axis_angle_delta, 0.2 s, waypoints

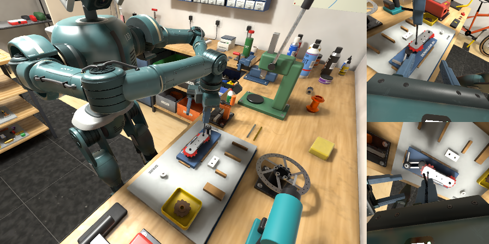R 458 76 146, 0 0 -100, 64 -77 0, 3. L 385 139 100, 34 -81 -47, -92 -39 0, 60. Base. Camera 678 -404 557, -42 65 -64, 82 57 3

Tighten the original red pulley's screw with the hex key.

right position: 0.0 -0.1 -0.2; rotation: -0.02 0.00 -1.00 30.0; gripper: 0.0
left position: 0.0 0.0 0.0
base: 0.0 0.0 0.0
